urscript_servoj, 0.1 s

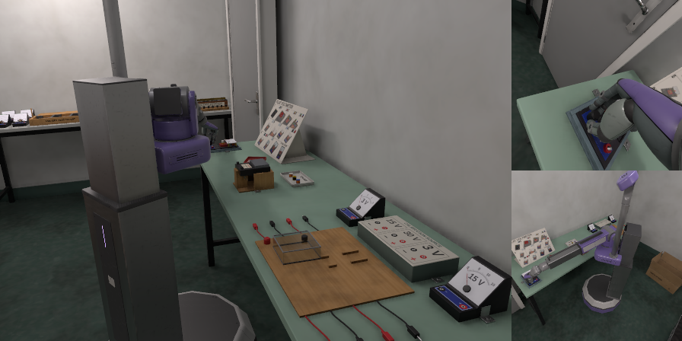R joints -48 79 281 -33 -57 61, 661 569 43, 0 -1 -100, 100 0 0, 17, tips 15 31 122, 24 63 122, 6 64 123, -8 29 65, -17 31 56. Torso joints 696. Base. Camera -778 -1274 606, 67 68 -31, 71 -71 -4
servoj([-0.8363, 1.3713, 0.281, -0.5678, -0.9901, 1.0646])
rq_move(208)
set_thumb([0.015, 0.031, 0.122])
set_index([0.024, 0.063, 0.122])
set_middle([0.006, 0.064, 0.123])
set_ring([-0.008, 0.029, 0.065])
set_little([-0.017, 0.031, 0.056])
set_torso([0.696])
set_base([0.000, 0.000, 0.0000])

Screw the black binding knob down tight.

servoj([-0.7807, 1.3661, 0.259, -0.3163, -0.7814, 0.5232])
rq_move(193)
set_thumb([0.014, 0.028, 0.122])
set_index([0.024, 0.066, 0.122])
set_middle([0.006, 0.067, 0.123])
set_ring([-0.008, 0.029, 0.064])
set_little([-0.017, 0.031, 0.057])
set_base([0.000, 0.000, -0.0002])
